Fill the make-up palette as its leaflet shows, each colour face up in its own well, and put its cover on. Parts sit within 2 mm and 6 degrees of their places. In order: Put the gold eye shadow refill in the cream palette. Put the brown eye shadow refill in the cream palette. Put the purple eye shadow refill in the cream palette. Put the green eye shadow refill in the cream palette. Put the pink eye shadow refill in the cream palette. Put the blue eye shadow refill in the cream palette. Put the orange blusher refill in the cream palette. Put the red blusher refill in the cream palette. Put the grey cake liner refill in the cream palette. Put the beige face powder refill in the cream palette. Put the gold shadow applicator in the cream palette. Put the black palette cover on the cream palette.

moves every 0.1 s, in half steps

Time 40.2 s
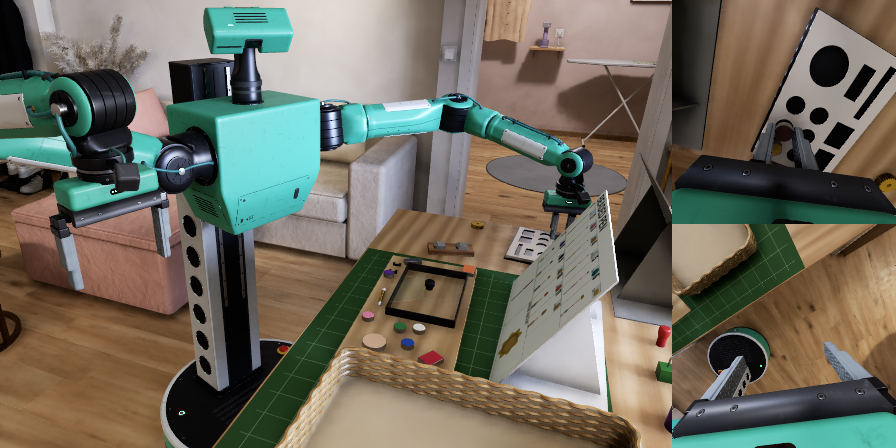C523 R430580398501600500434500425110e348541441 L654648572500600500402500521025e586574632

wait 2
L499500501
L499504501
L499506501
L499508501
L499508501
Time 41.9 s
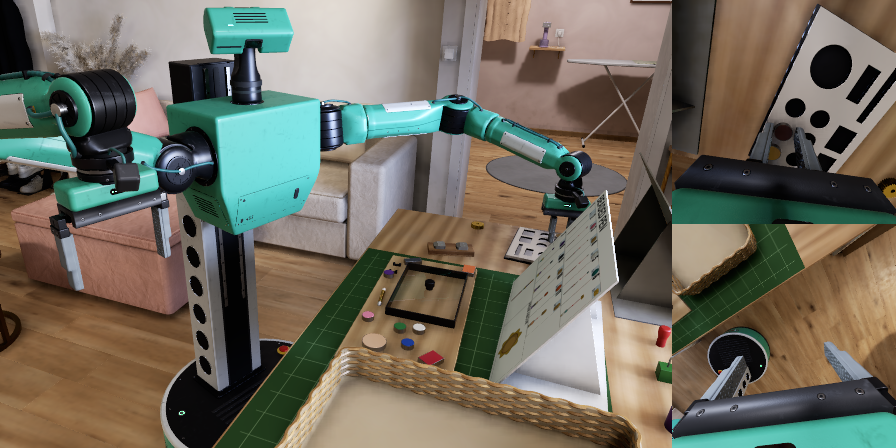C523 R430580398501600500434500425110e348541441 L654649572500600500402500521030e586575632

L479446493499500501512
L449440481
L424450472500502500500e491472524
L409470465e489482526
L401486461e492492520
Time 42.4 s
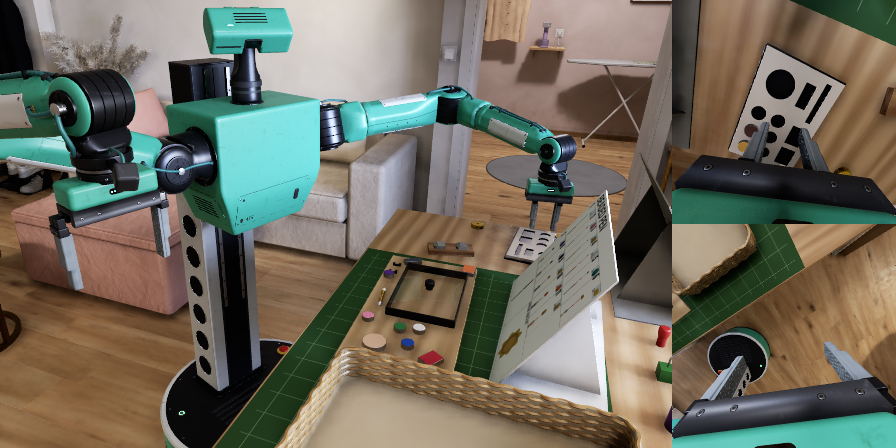C523 R430580398501600500434500425110e348541441 L636637565501600499402501522042e583569640

L400496460501502501500
L400498460
L399498461
L399498461499502501500e501496496
L399500461e504492487
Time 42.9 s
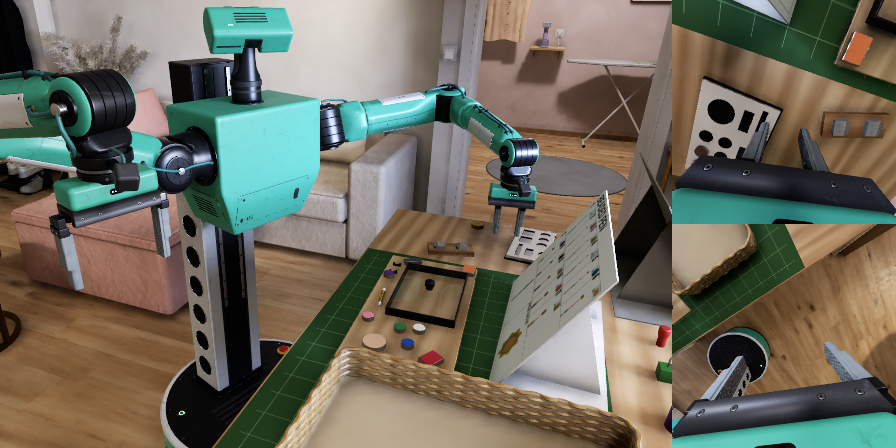C523 R430580398501600500434500425110e348540441 L608637554501600500403501523042e582569642

L400500460e507490479
L400500460501502501500
L400498460501504501500
L401498461
L401500461499502501500e512486456
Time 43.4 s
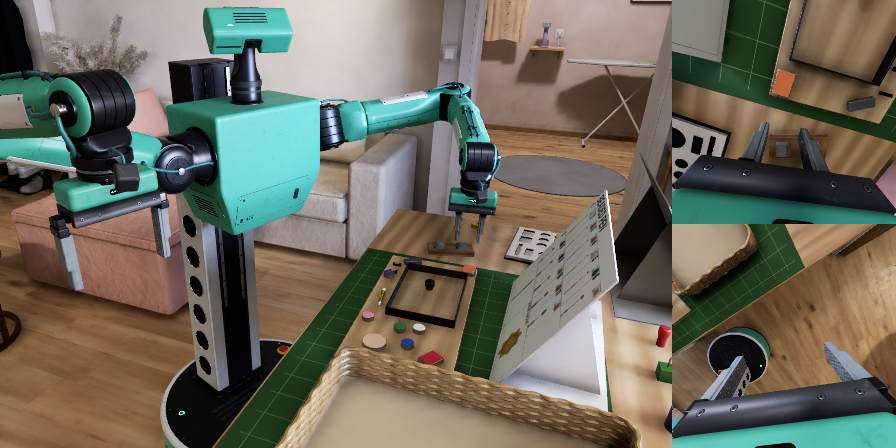C523 R430580398501600500434500425110e348540441 L581637542500600500403500525042e584566635

L400500463
L401498461
L401498461499502501500
L401500461e509486423
L401500461500502500500e508484414
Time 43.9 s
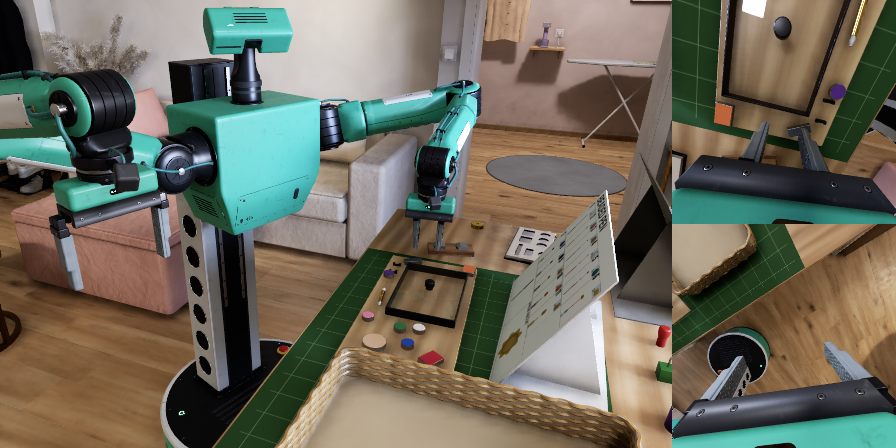C523 R430580398501600500434500425110e348541441 L553637531500600500404500526042e587562617

L403506463e505490408
L404514464499502501500e501498407
L422522472e497506417
L449530481
L474528492
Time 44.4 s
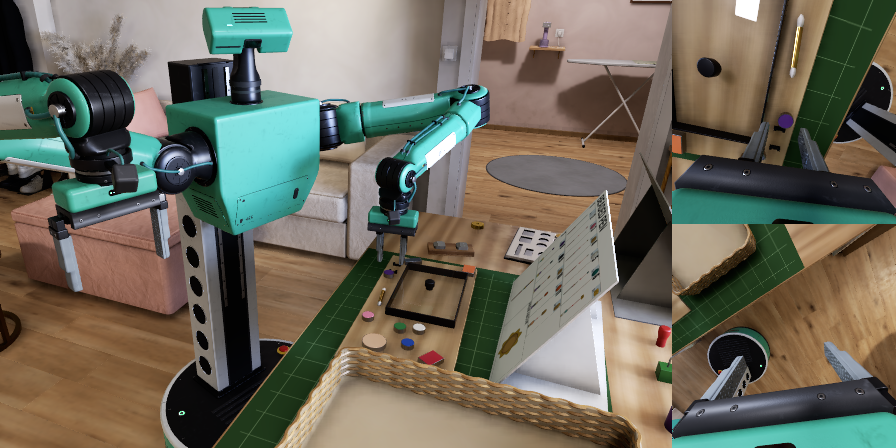C523 R430581398501600500434500425110e348540441 L533643523500600500404500528042e587562595

hold
L499502501500502500500
hold
hold
L500498503
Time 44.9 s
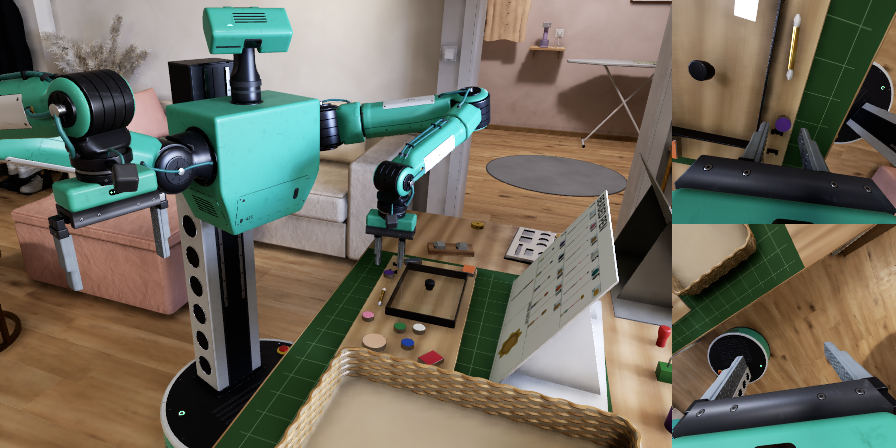C523 R430580398501600500434500425110e348541441 L532644523500600500404500528042e587563593

hold
L502498507
hold
hold
hold
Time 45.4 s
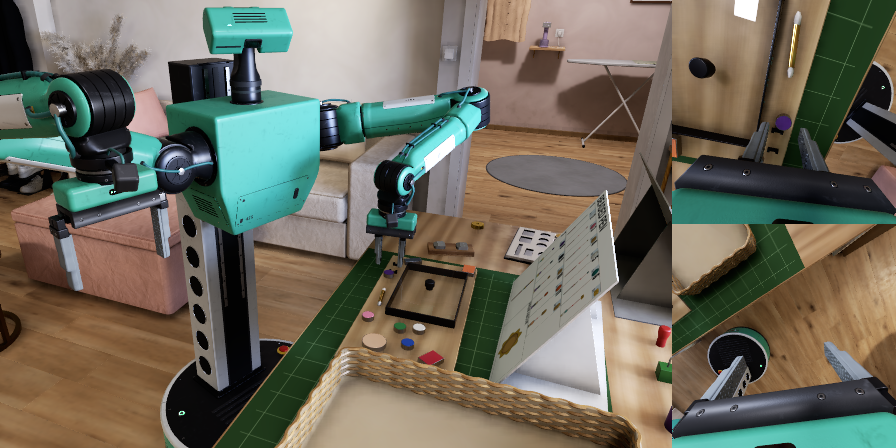C523 R430580398501600500434500425110e348540441 L533644523500600500404500528042e587563593

L501508501500500500494
L501518501
L499524501
L499524501
L500518503
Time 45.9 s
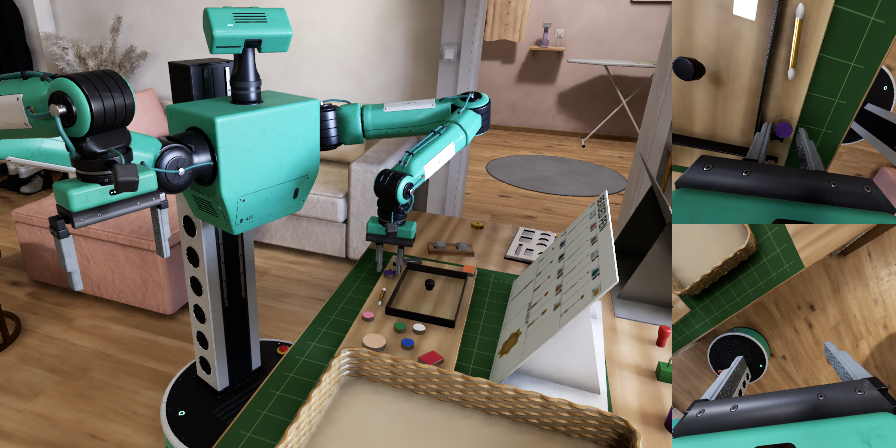C523 R430580398501600500434500425110e348540441 L533649523500600500404500528036e588566592

L501508501
L501502501
L500500503
L500500503500500500494
hold
hold
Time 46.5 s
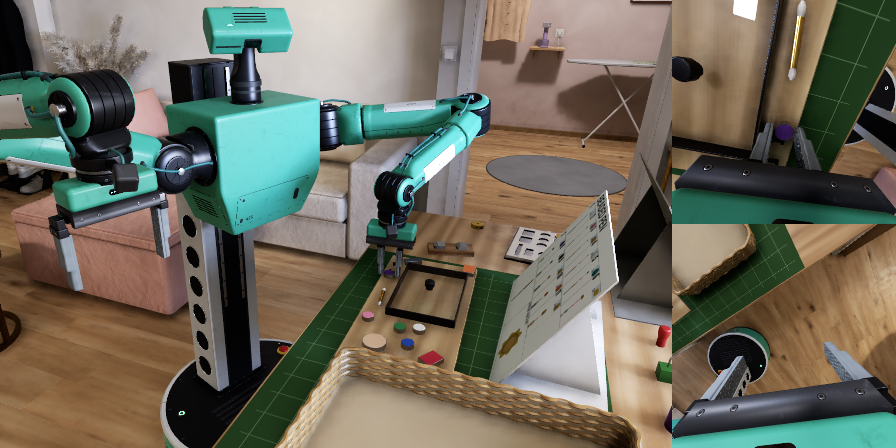C523 R430580398501600500434500425110e348541441 L533650523500600500404500528030e588567592

L500498503500500500494
hold
L499498501499500501494
hold
hold
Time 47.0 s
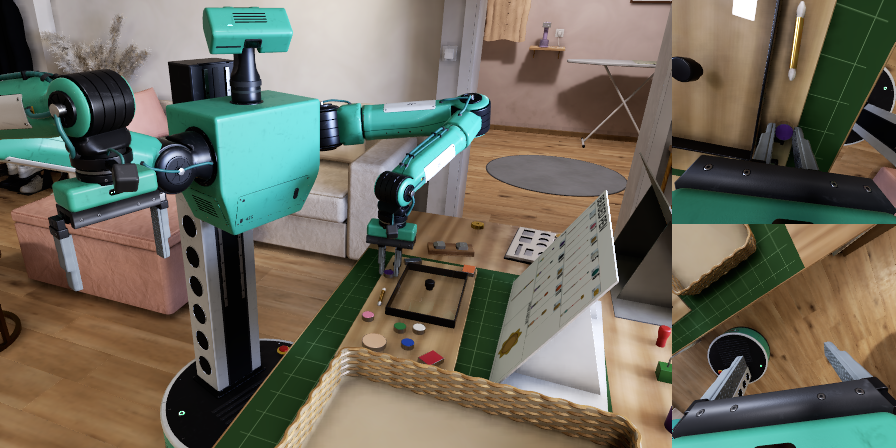C523 R430580398501600500434500425110e348541441 L533650523500600500404500528024e588567592

hold
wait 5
L507482504
L523466505
L555468511
L587480516500498500500e502490565
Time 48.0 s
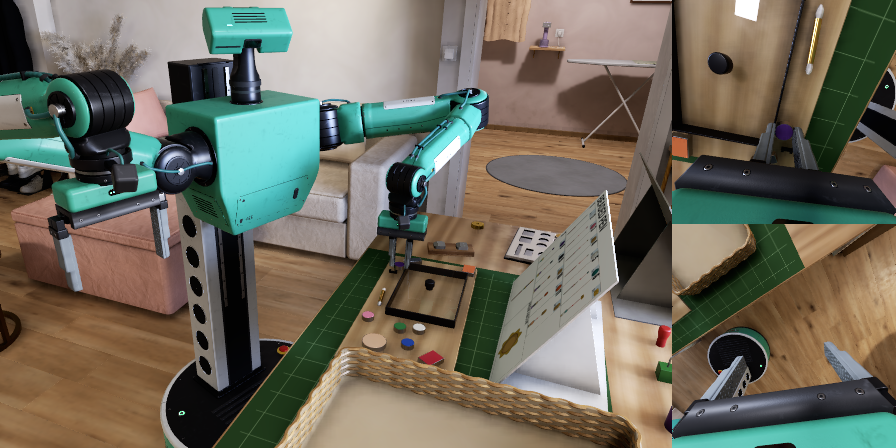C523 R430580398501600500434500425110e348541441 L542645524499600500404500528024e588565599

L602490520e500494569
L605494520
L602498520501498499500
L602500520501496499500
L604500522
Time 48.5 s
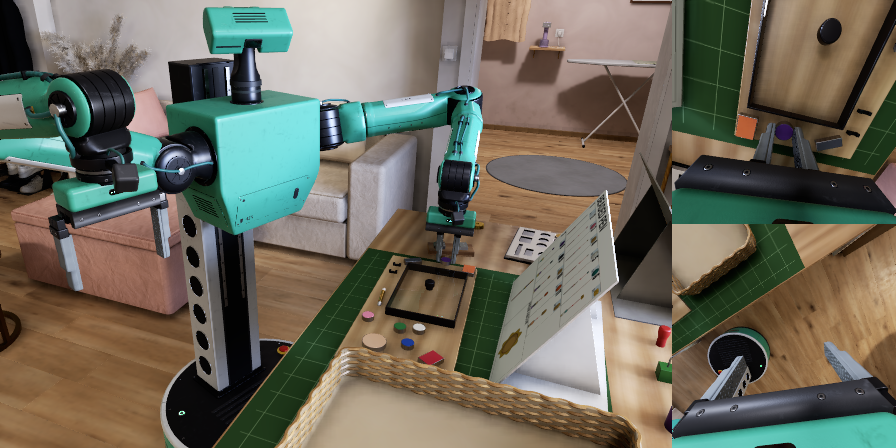C523 R430580398501600500434500425110e348541441 L571644529499600501403499526024e588566616

L604498524499498499500e495504540
L601498530e494500536
L601498533499498499500
L601498536
L599498539501498499500
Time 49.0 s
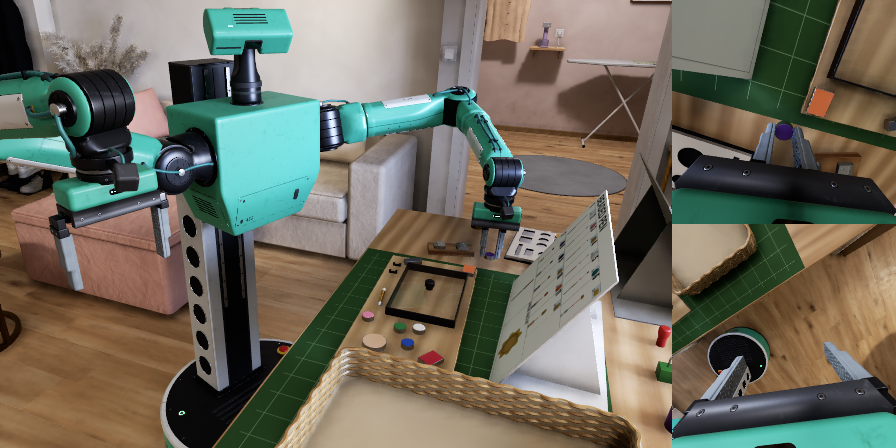C523 R430580398501600500434500425110e348541441 L600644538499600500403499525024e587568627

L596500544e496502518
L594500546499498499500
L593498547499496499500
L592498552
L590498553e500504503
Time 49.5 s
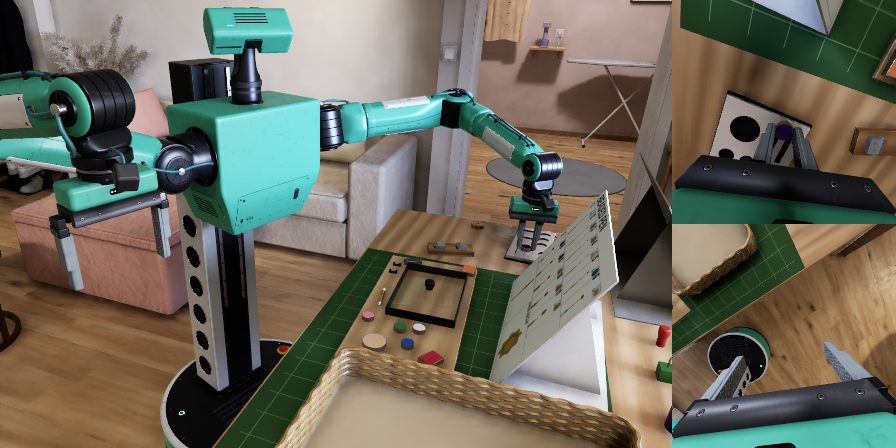C523 R430580398501600500434500425110e348541441 L626644551499600500403499523024e586570632

L590500553500498497500e500502500
L590502553e504506490
L585508550500498500500
L565514539500498500500
L543518527
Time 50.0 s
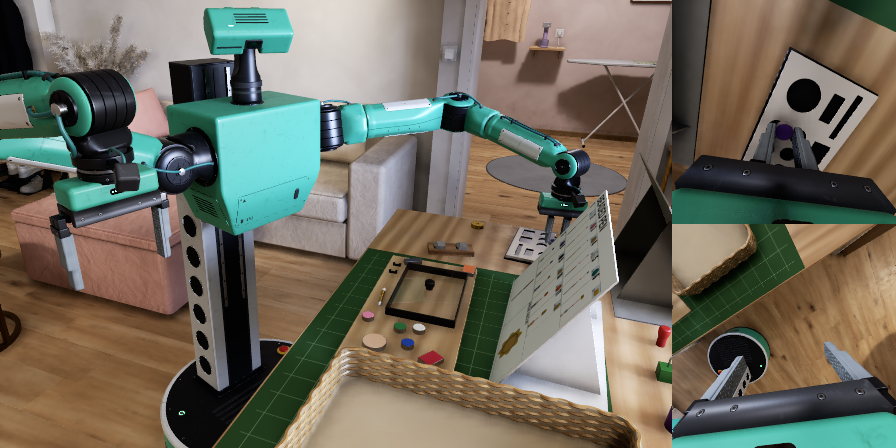C523 R430580398501600500434500425110e348541441 L648647563499600500402499521024e586573630

L520512511
hold
L497498500
hold
L499498501
hold
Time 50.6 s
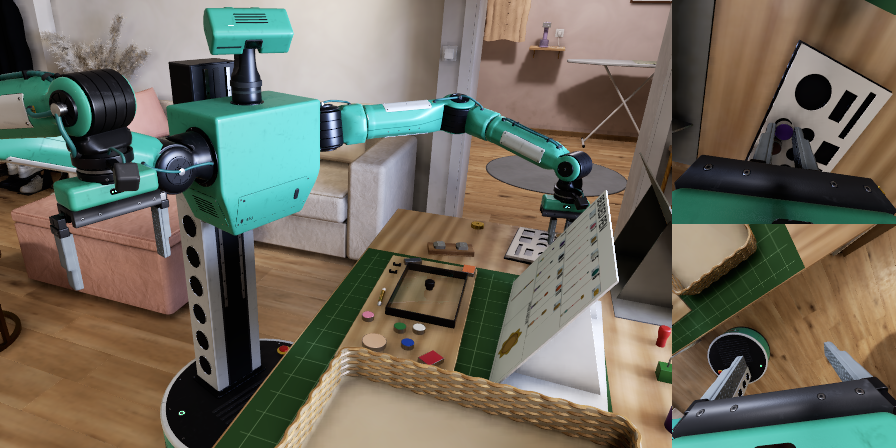C523 R430580398501600500434500425110e348541441 L650648564500600500402500521024e586574629

L499498499
hold
L499496499
hold
L499498501
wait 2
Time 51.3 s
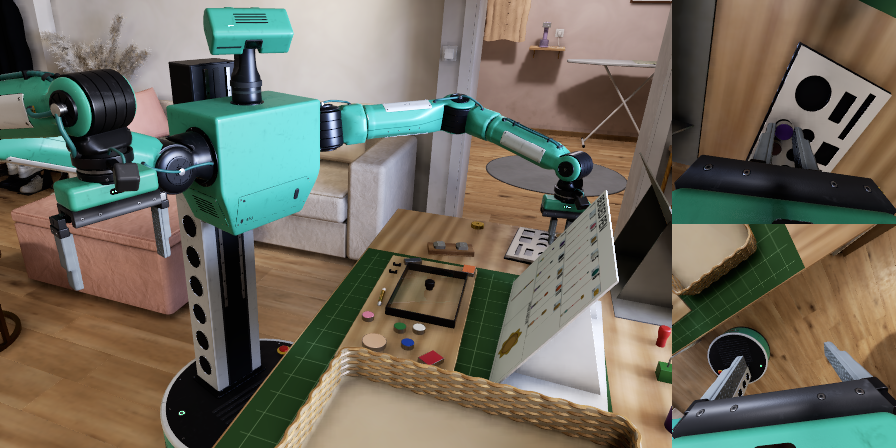C523 R430580398501600500434500425110e348541441 L650648564500600500402500521024e587574629

L499502501
L500506503
L500508503
L499508501
L497508500
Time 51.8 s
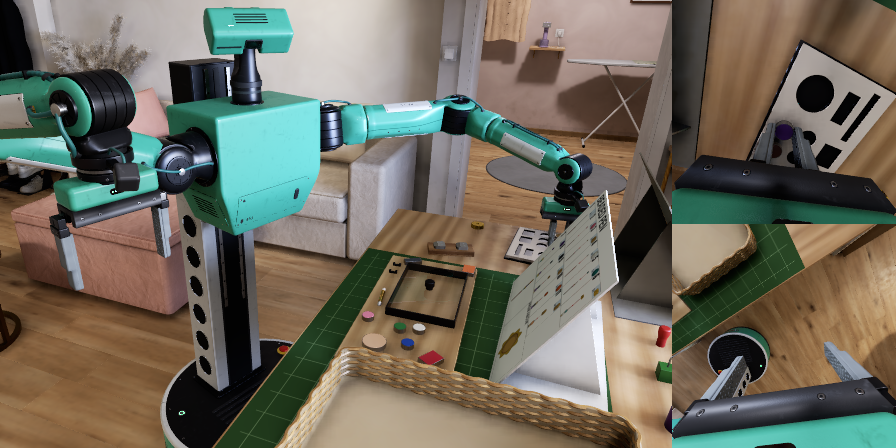C523 R430580398501600500434500425110e348541441 L650650564500600500402500521024e587575629

L499508501
hold
hold
hold
L499502501500500500510
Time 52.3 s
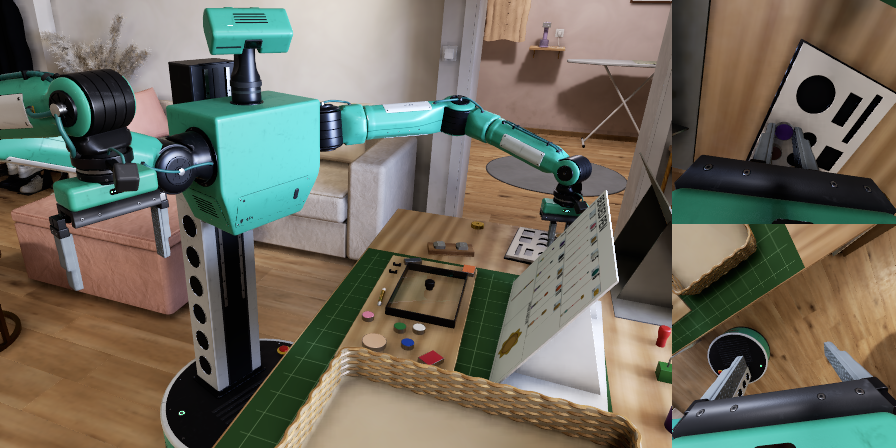C523 R430580398501600500434500425110e348541441 L650651564500600500402500521025e587575629

L499502501500500500506
hold
hold
L499490501
L497470500
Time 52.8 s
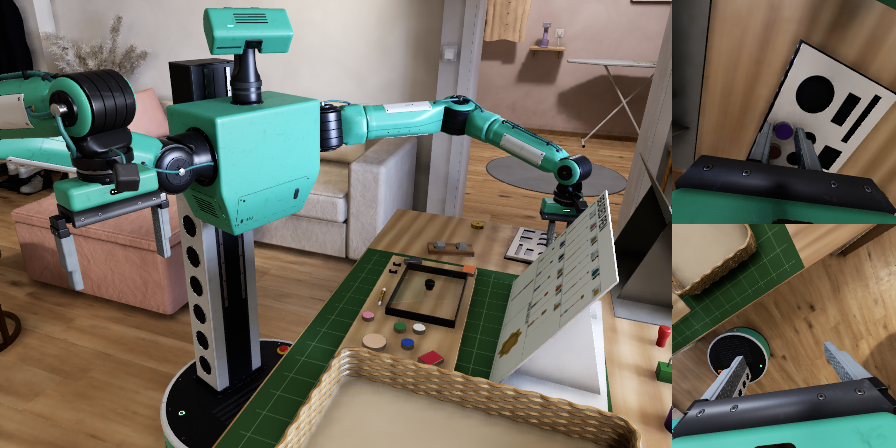C523 R430580398501600500434500425110e348541441 L650649564500600500402500521030e587575629

L484450490500498500512e499478501
L461440471500492500500e497468500
L441446452500488500500
L428466440500484500500
L422484437500482500500
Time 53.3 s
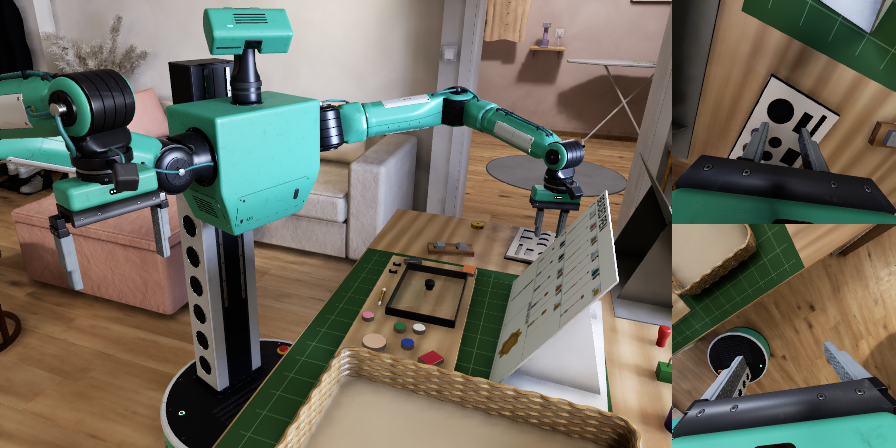C523 R430580398501600500434500425110e348541441 L636637552500600500401500511042e586569630

L421494435500482500500e504488479
L419498434500480500500e506486467
L419498434501480501500e506492464
L419498434500482503500e506490459
L419498434499482501500
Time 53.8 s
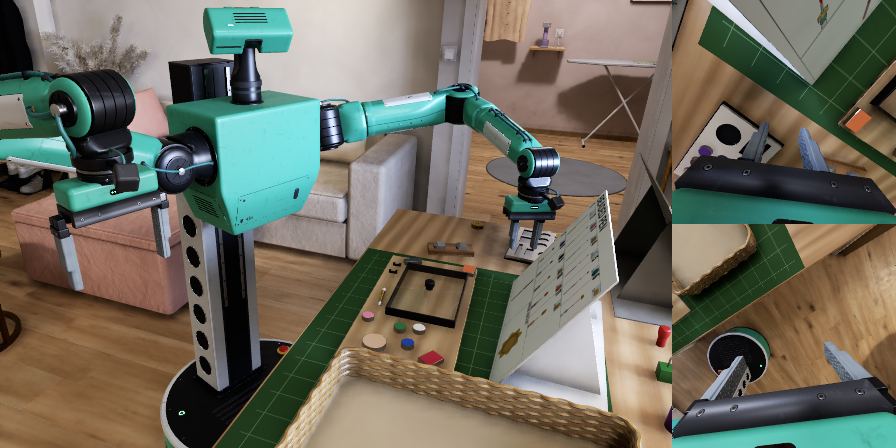C523 R430580398501600500434500425110e348541441 L614637533500600500400500492042e587565622

L421498435500480500500
L419500437500480500500
L419500434499482501500e503488442
L419498434499482501500
L421498435500480500500
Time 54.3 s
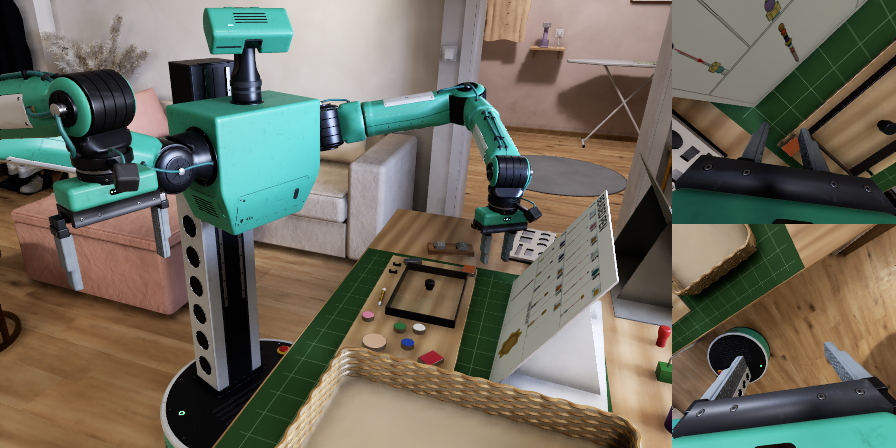C523 R430580398501600500434500425110e348541441 L591637514500600500404500473042e588562607

L421500435500480500500
L421498435500482500500e494492425
L421498435499482501500e490488424
L421498435499480501500e487494421
L422498437500480500500e484498421
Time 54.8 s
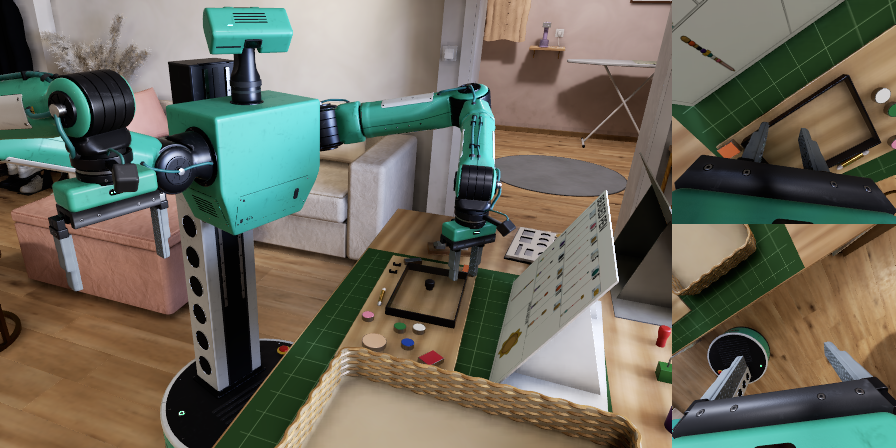C523 R430580398501600500434500425110e348541441 L569637496500600501410500456042e585560587

L421498435499482499500e480496420
L421498435499482499500e474494417
L421498435499480501500e470498416
L421500435499480501500e467502419
L423506435500482500500e461504416
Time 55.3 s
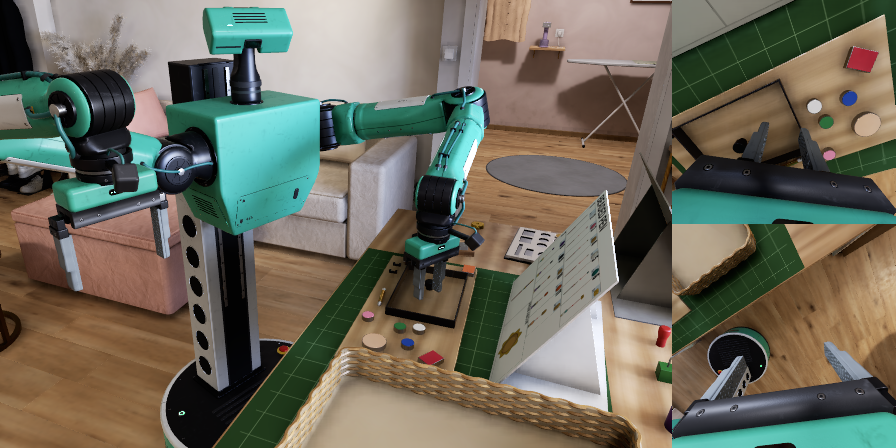C523 R430580398501600500434500425110e348541441 L546637477500600500420500440042e578559564

L425512440500482500500
L435520449499484499500
L457530467497488500500
L478528485499492501500
L493514496
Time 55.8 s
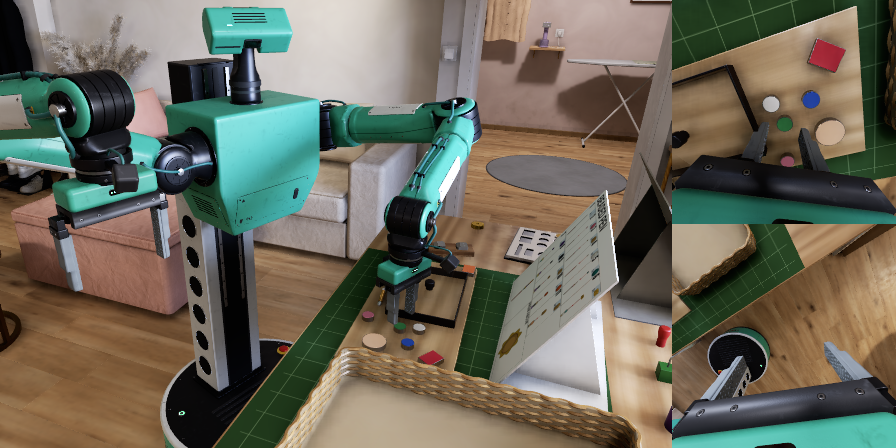C523 R430580398501600500434500425110e348540441 L534644467500600501428500431042e569563549

hold
hold
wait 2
L502498504
L500498506
hold
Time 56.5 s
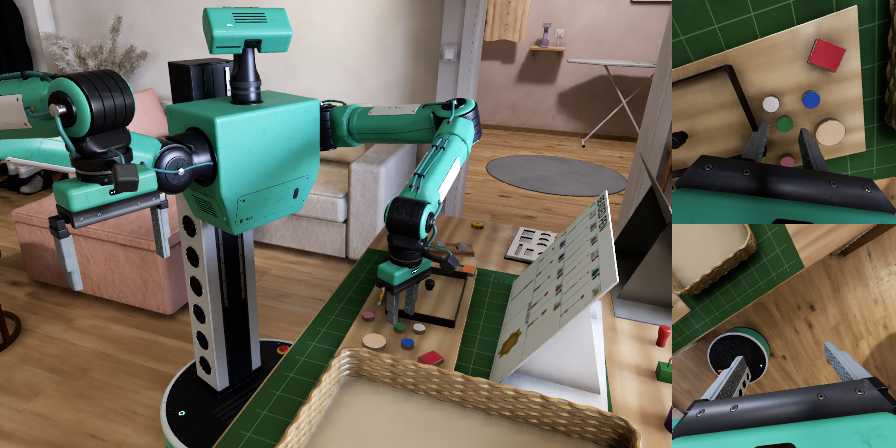C523 R430580398501600500434500425110e348540441 L534644467500600500428500431042e569563549

hold
L500506503499500499494
L499516501
L499522501500500500496
L500522503e496512490
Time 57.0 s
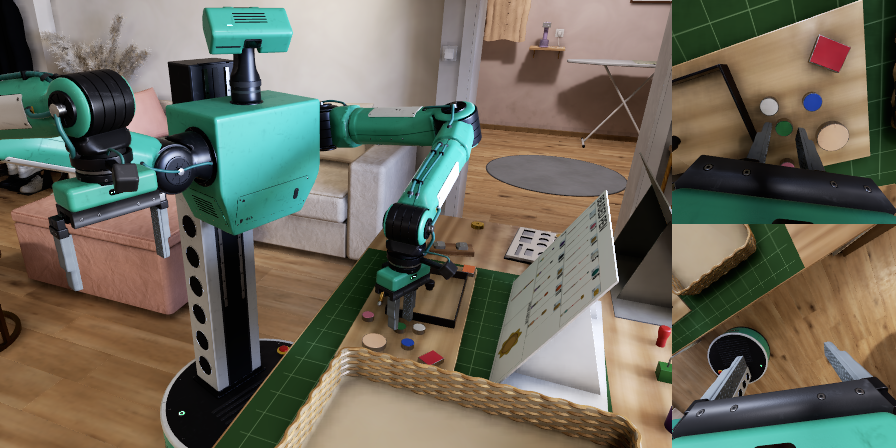C523 R430580398501600500434500425110e348540441 L534648467500600500428500431034e569565548

L500518503e497506494
L500510503
hold
hold
L500498503500500500494
hold
